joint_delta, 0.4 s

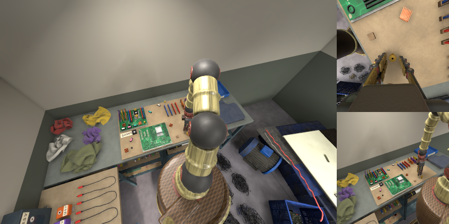R joints 44 24 44 98 1 14 -96, 362 -320 72, 0 0 -100, 78 -63 0, 39. Torso joints 412. Base. Camera 34 140 1044, 46 -37 -81, -63 -78 0

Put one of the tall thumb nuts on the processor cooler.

R500511503493500495500461
